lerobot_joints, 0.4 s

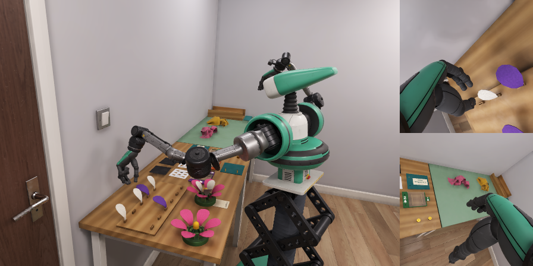R joints 136 79 -71 114 -89 115 -133, 352 -358 481, 0 1 -100, 96 -29 0, 96, tips 15 -12 123, 21 106 124, 4 106 125, -13 107 122, -28 104 102. L joints 59 61 -39 72 46 -95 21, 500 548 124, -48 9 -87, -78 -51 38, 21, tips 15 -28 124, 24 -64 125, 7 -65 125, -10 -40 66, -21 -39 59. Torso joints 251. Base. Camera -408 1171 695, 61 -73 -30, -76 -65 5
{"right_j1.pos": 135.8, "right_j2.pos": 79.4, "right_j3.pos": -71.1, "right_j4.pos": 114.3, "right_j5.pos": -88.9, "right_j6.pos": 115.3, "right_j7.pos": -132.6, "right_grip.pos": 100, "right_thumb_x.pos": 15.0, "right_thumb_y.pos": -12.0, "right_thumb_z.pos": 123.1, "right_index_x.pos": 21.1, "right_index_y.pos": 105.7, "right_index_z.pos": 124.2, "right_middle_x.pos": 4.0, "right_middle_y.pos": 106.3, "right_middle_z.pos": 125.3, "right_ring_x.pos": -12.5, "right_ring_y.pos": 106.7, "right_ring_z.pos": 121.6, "right_little_x.pos": -28.1, "right_little_y.pos": 104.4, "right_little_z.pos": 102.2, "left_j1.pos": 59.0, "left_j2.pos": 61.3, "left_j3.pos": -39.0, "left_j4.pos": 72.1, "left_j5.pos": 45.7, "left_j6.pos": -95.0, "left_j7.pos": 21.2, "left_grip.pos": 22, "left_thumb_x.pos": 15.0, "left_thumb_y.pos": -28.5, "left_thumb_z.pos": 124.5, "left_index_x.pos": 24.1, "left_index_y.pos": -64.4, "left_index_z.pos": 125.4, "left_middle_x.pos": 6.8, "left_middle_y.pos": -65.1, "left_middle_z.pos": 125.0, "left_ring_x.pos": -9.7, "left_ring_y.pos": -39.8, "left_ring_z.pos": 65.7, "left_little_x.pos": -21.3, "left_little_y.pos": -38.7, "left_little_z.pos": 59.4, "t1.pos": 250.7, "forward.pos": 0.0, "left.pos": 0.0, "turn_left.pos": 0.0}

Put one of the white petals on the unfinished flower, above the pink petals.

{"right_j1.pos": 135.9, "right_j2.pos": 79.5, "right_j3.pos": -71.1, "right_j4.pos": 114.4, "right_j5.pos": -88.8, "right_j6.pos": 115.3, "right_j7.pos": -132.6, "right_grip.pos": 100, "right_thumb_x.pos": 14.9, "right_thumb_y.pos": -12.0, "right_thumb_z.pos": 123.1, "right_index_x.pos": 21.1, "right_index_y.pos": 105.6, "right_index_z.pos": 124.2, "right_middle_x.pos": 3.9, "right_middle_y.pos": 106.3, "right_middle_z.pos": 125.3, "right_ring_x.pos": -12.6, "right_ring_y.pos": 106.7, "right_ring_z.pos": 121.6, "right_little_x.pos": -28.2, "right_little_y.pos": 104.3, "right_little_z.pos": 102.2, "left_j1.pos": 60.2, "left_j2.pos": 55.3, "left_j3.pos": -41.2, "left_j4.pos": 61.4, "left_j5.pos": 46.0, "left_j6.pos": -96.7, "left_j7.pos": 15.6, "left_grip.pos": 25, "left_thumb_x.pos": 15.0, "left_thumb_y.pos": -27.5, "left_thumb_z.pos": 124.5, "left_index_x.pos": 24.1, "left_index_y.pos": -66.4, "left_index_z.pos": 125.5, "left_middle_x.pos": 6.8, "left_middle_y.pos": -66.1, "left_middle_z.pos": 125.0, "left_ring_x.pos": -9.8, "left_ring_y.pos": -39.8, "left_ring_z.pos": 65.7, "left_little_x.pos": -21.1, "left_little_y.pos": -38.7, "left_little_z.pos": 59.5, "t1.pos": 250.6, "forward.pos": 0.0, "left.pos": 0.1, "turn_left.pos": 0.0}
